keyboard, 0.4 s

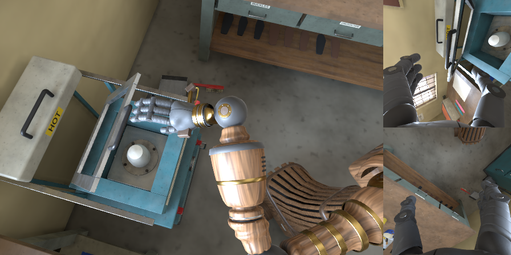R 844 662 646, 0 100 0, -87 0 -49, 126, tips 0 -75 145, 23 74 147, 0 74 147, -23 74 147. L -102 629 232, -85 52 10, 50 85 -14, 104, tips 0 61 145, 23 -60 147, 0 -60 147, -23 -60 147. Camera 1962, 1 95 32, 100 -1 0

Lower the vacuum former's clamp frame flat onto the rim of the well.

L> a33 f20 w2 q1 x27 thumb 0 -3 0 index 0 12 0 middle 0 12 0 ring 0 12 0
